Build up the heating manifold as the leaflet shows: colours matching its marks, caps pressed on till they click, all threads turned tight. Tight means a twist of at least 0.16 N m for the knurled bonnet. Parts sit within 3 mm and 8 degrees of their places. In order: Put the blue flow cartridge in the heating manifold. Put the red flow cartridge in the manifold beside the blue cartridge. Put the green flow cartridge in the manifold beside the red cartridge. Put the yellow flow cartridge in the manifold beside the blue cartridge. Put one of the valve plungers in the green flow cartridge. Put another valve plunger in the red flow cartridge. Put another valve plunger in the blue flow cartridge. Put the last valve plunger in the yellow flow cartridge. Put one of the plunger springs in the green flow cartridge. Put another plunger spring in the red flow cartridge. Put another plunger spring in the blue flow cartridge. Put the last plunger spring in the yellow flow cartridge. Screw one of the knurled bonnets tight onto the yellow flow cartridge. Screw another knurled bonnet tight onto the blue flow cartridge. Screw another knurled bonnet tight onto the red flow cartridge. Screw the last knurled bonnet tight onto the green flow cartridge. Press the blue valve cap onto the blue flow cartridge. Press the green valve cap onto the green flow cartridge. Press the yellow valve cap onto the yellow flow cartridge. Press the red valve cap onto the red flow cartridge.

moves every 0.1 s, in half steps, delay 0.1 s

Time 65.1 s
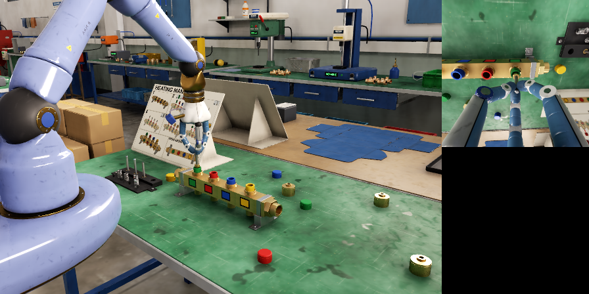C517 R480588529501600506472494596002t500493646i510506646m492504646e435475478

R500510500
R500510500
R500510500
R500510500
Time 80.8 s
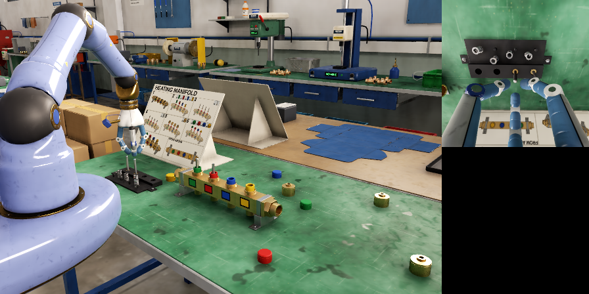C517 R423602572500600500472500596019t500482646i515509646m485509646e409498503

R502534501t500504500i496498500m504498500
R498524499t500504500i496498500m504498500
R500510500t500504500i496498500m504497500
R500504500t500504500i496497500m504497500
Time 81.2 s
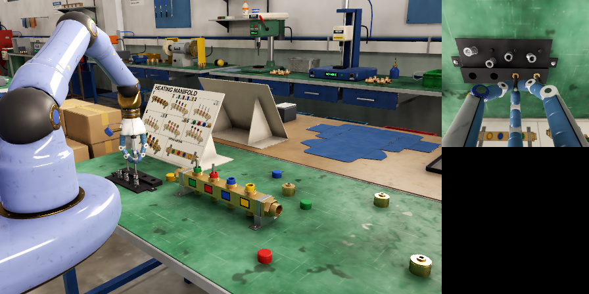C517 R423609572500600500472500596009t500488646i511506646m490506647e410502505

Rt500499500i500499500m501499500
Rt500503498i495497497m505497497
R501500498t500508496i489494493m510494493
Rt500511494i486493491m513493491
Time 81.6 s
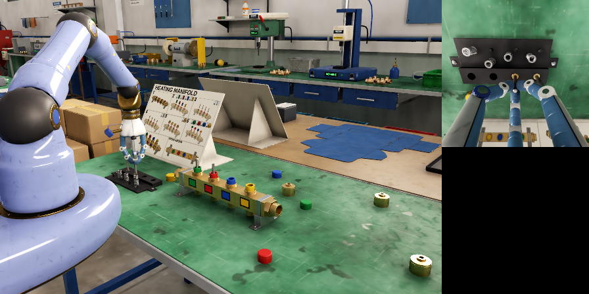C517 R423609572500600500472500596005t500489646i509505647m491505647e410502505

Ri487493492
hold
R500498500
R500488500
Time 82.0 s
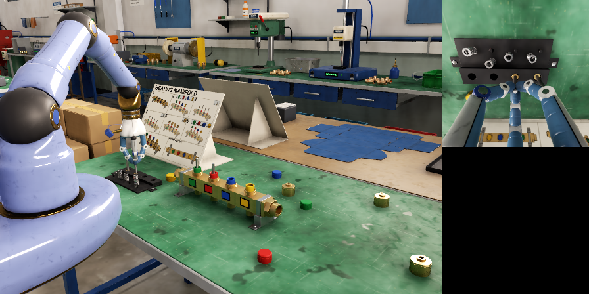C517 R423609572500600500472500596003t500490646i508505646m492505646e410502505

R501476498
R507460492
R515448485
R532448467
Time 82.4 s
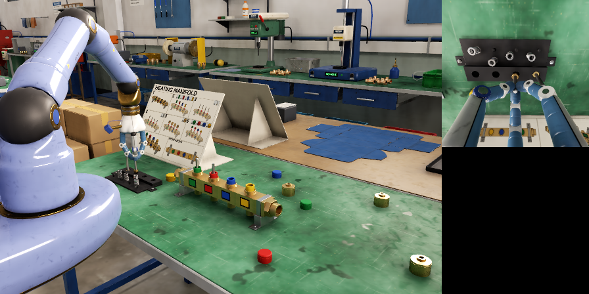C517 R423604571500600500472500596003t500490646i508505646m492505646e410499503

R548452449
R562462436e519446460
R568474430
R569478428
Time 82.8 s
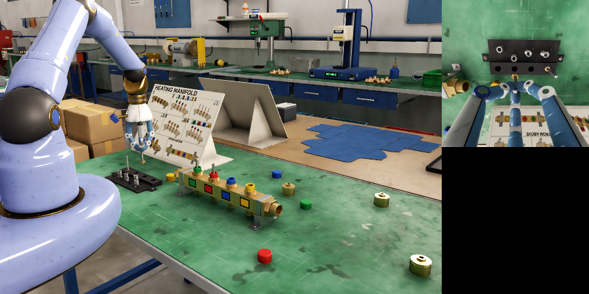C517 R433594561500600501472499596003t500490646i508505646m492505646e414487496

R572478426498502499500
R571480425
R570480426
R569480428
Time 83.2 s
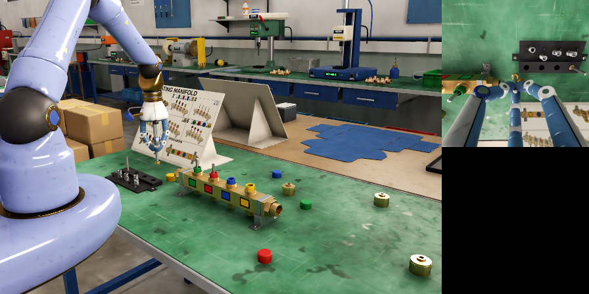C517 R448590545500600501472499596003t500490646i508505646m492505646e420478487

R570480426
R571480425
R572480426
R572480430
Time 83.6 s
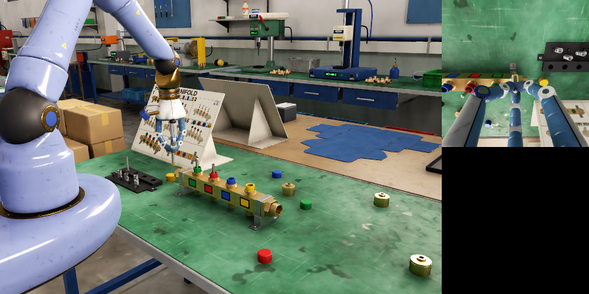C517 R463586529500600500472500596003t500490646i508505646m492505646e427472477

R575478434e522488471
R582480442e527496480
R586480451e534502484
R593480459e540510490
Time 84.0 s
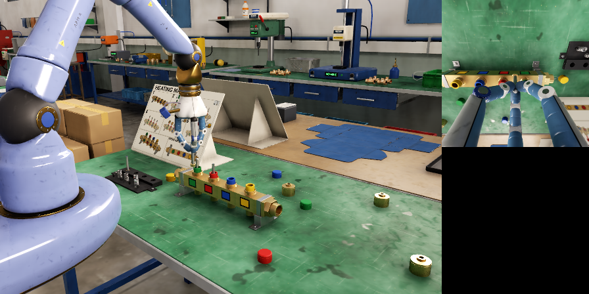C517 R480581514500600500472500596003t500490646i508505646m492505646e433469471

R594484465e541516495
R582500471500500500500e542520502
R564516478
R539524487
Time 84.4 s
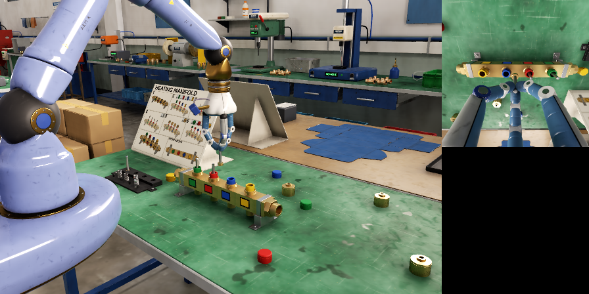C517 R499579507499600500472500596003t500490646i508505646m492505646e442472470

R517526493
R504518497
R501510498
R500504500
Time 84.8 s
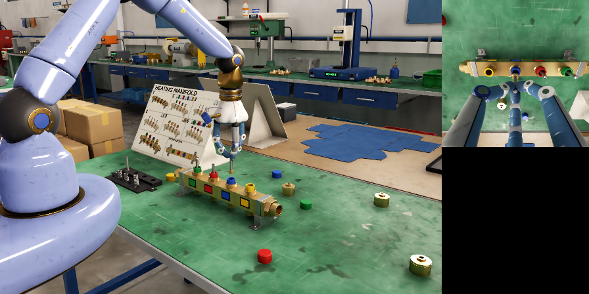C517 R505584505499600500472500596003t500490646i508505646m492505646e447476471

hold
hold
hold
R500500500
R497504501
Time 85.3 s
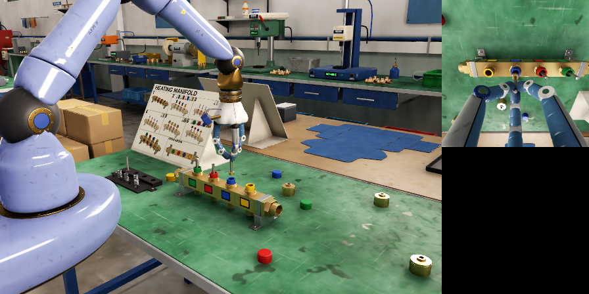C517 R505584505500600500472500596003t500490646i508505646m492505646e447476471

R497506501
R498508499
R498510499
R500510500
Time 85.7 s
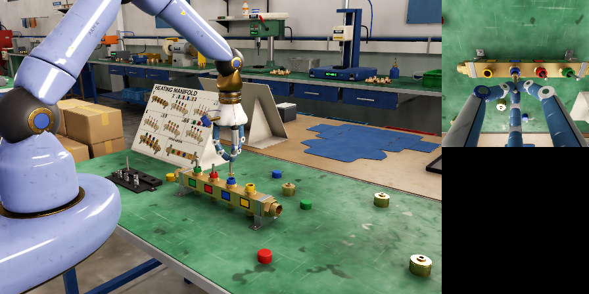C517 R504586505500600500472500596003t500490646i508505646m492505646e447476471

R500510500
R500510500
R500510500
R500510500
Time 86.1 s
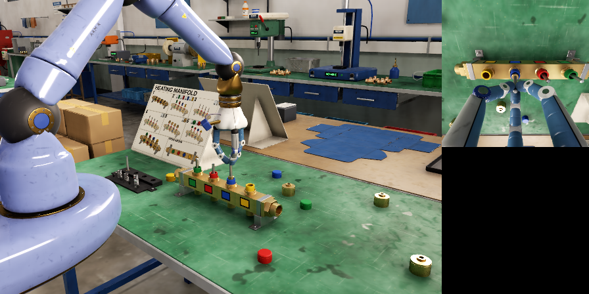C517 R504588505500600500472500596003t500490646i508505646m492505646e448477472

R500510500
R498508499
R498508499
R500510500
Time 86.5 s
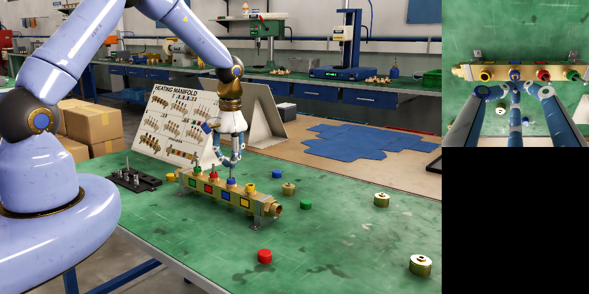C517 R504590505500600500472500596003t500490646i508505646m492505646e449478473

R501510498
R501510498
R500510500
R500510500
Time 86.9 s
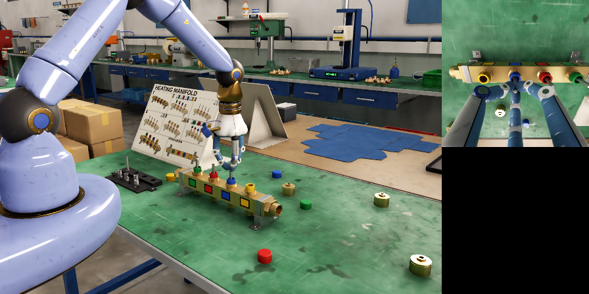C517 R504593505500600500472500596003t500490646i508505646m492505646e450479473

R500508500
R500508500
R500510500
R500510500
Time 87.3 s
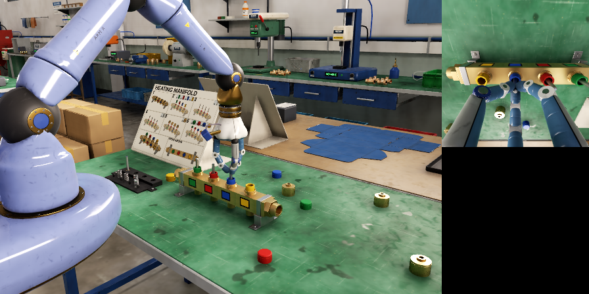C517 R504595505500600500472500596003t500490646i508505646m492505646e450480474

R500510500t500509496i488492492m511493493
hold
R500498500
hold
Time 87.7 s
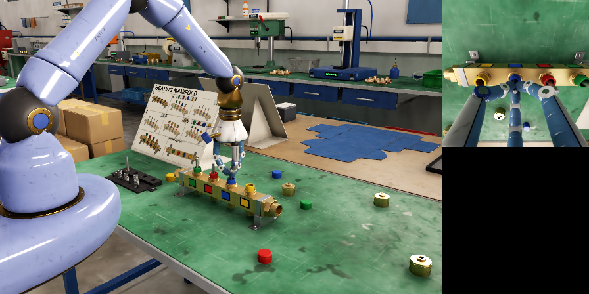C517 R504596505500600500472500596003t500490646i508504646m492504646e451481474

hold
hold
hold
hold
Rt500507496i491494494m509495495
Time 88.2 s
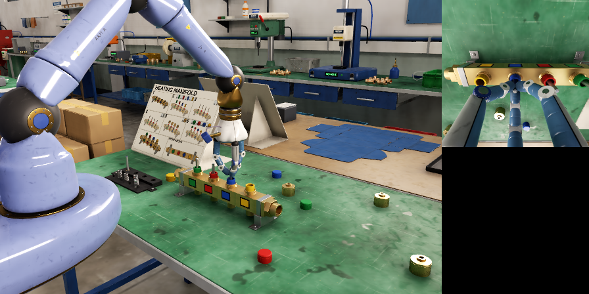C517 R504596505500600500472500596003t500490646i508504646m492504646e451481474

R498498499t500502499i497498499m503498499
R498496499t500499500i501500500m499500500
R500494500t500499500i501501500m499501500
R500486500t500498499i501501499m499501499
R500474500i502501499m498501499
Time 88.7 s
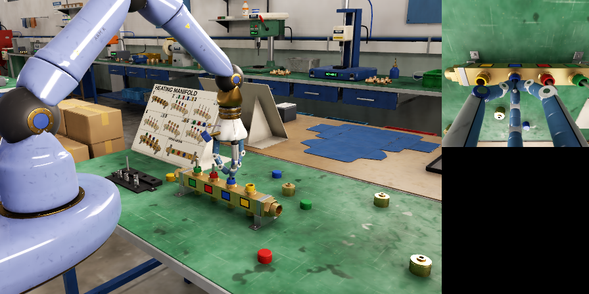C517 R504595505500600500472500596007t500488646i510505646m490505646e450480474

R494456506t500495500i505503500m495503500
R483444514t500494501i506503501m494504501
R460454533
R437470552
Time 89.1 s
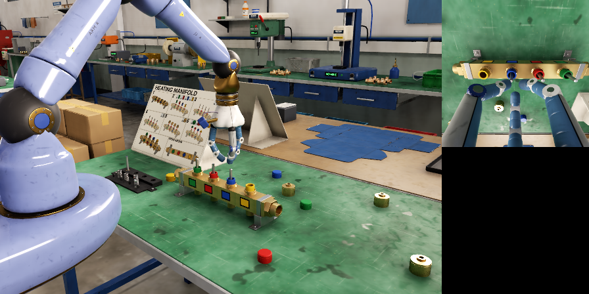C517 R502585507500600500472500596018t500483646i515508646m486508646e447476472

R423486567i501501500
R416500571
R413508571m499500500
R412510573
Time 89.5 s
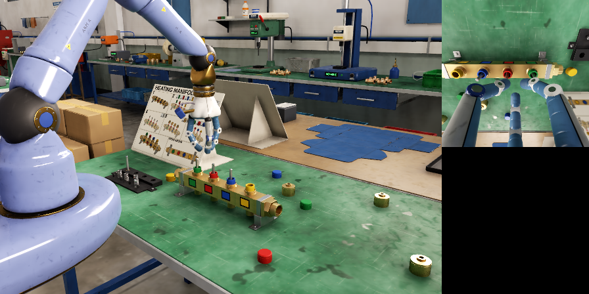C517 R485583521500600500472500596021t500481647i516509646m484509647e438474475

R413508571
R413508571e456512535
R413508571
R412510573
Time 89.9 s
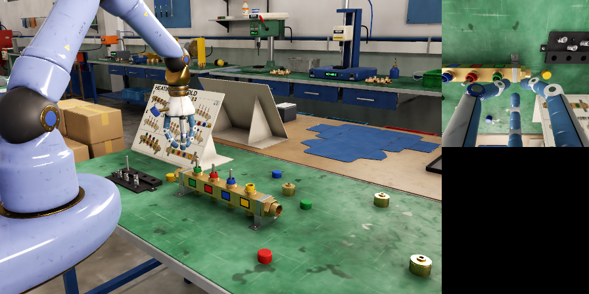C517 R466585537500600500472500596022t500481647i516509646m483509647e429476482

R413510571
R413508571
R413508571
R415508572
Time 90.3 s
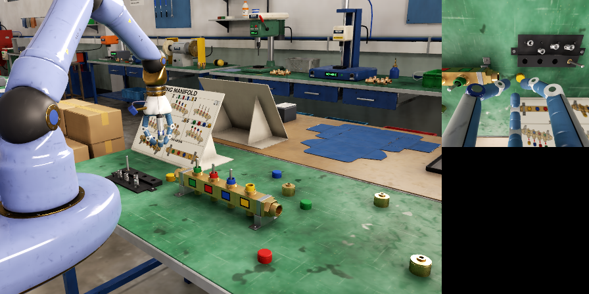C517 R446587553500600499472500596022t500481647i516509646m483509647e420480489

R413508571
R413510571
R412510573
R419514570
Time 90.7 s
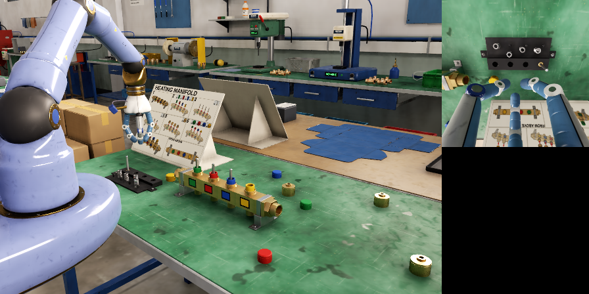C517 R428589569500600499472501596022t500481647i516509646m483509647e412489497

R434530555
R451544539
R474544522
R490534510
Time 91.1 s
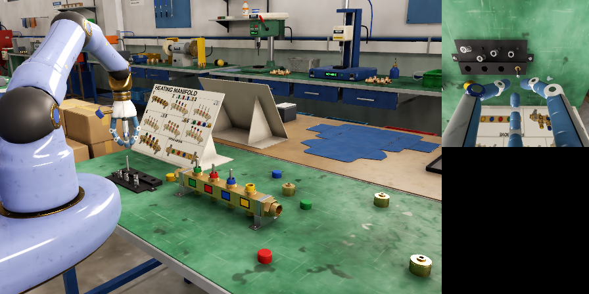C517 R414596580500600499472501596022t500481647i516509646m483509647e406501505

R499522502
R500512500e492506502
hold
hold
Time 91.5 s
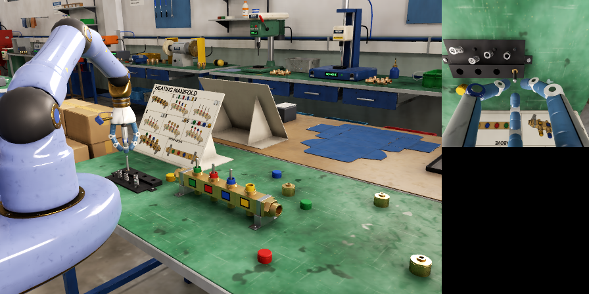C517 R414601581500600500472500596022t500481647i516509646m483509647e405505507

hold
hold
R503516499t500503500i498499500m503499500
R503530499t500505500i496498500m505498500
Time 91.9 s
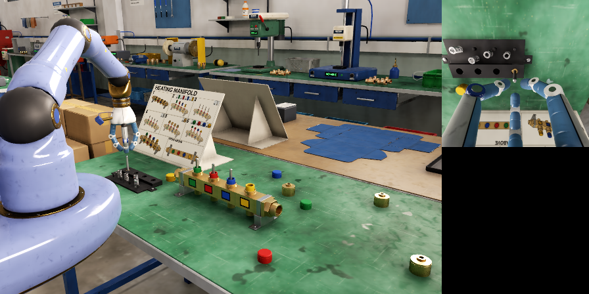C517 R414601581500600500472500596021t500481647i516509646m483509647e405505507

R502536501t500505500m505498500
R502534501t500505500i496498500m505497500
R502524501t500505500i496498500m505497500
R501512498t500505500i496498500m505497500
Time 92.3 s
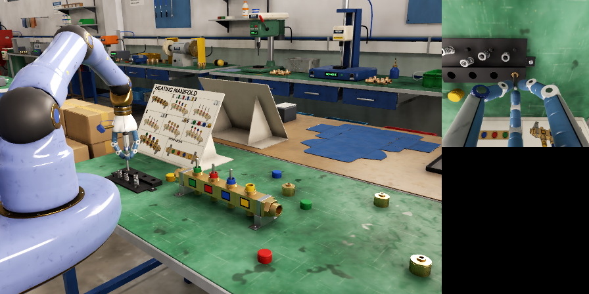C517 R414608581500600500472500596010t500488647i512507646m489507647e405509508

R501504498t500505500i496497500m505497500
Rt500501499i499499499m502498498
Rt500505497i493496496m507496495
Rt500509495i488493493m512493492
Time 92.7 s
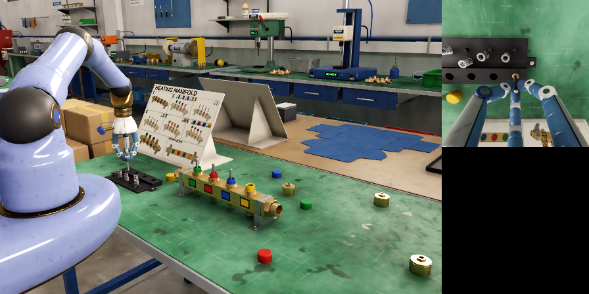C517 R414609581500600500472500596005t500490647i510506647m492505647e405510509

Rt500511494i486492491m514492491
hold
Ri487493492m513493492
R500496500
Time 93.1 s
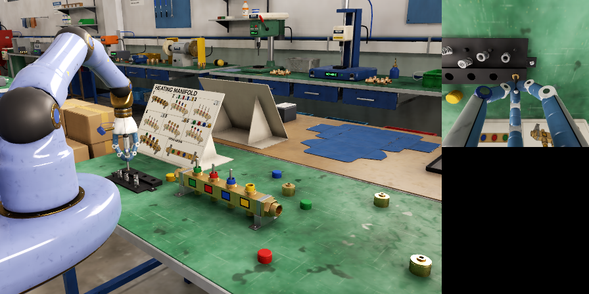C517 R414609581500600500472500596003t500492646i509505646m492504646e405510509

R500488500
R501476498
R507460490
R517446482
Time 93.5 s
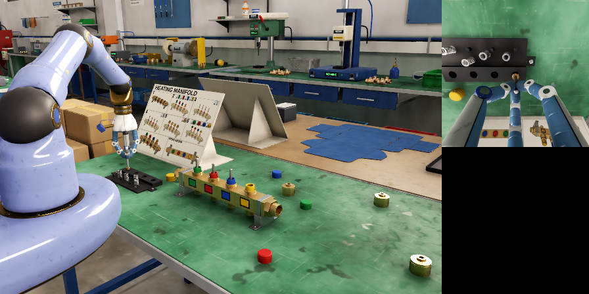C517 R414606581500600500472500596003t500492646i509505646m492504646e405509508

R536446463
R554454443
R567466432498500499500
R573476424
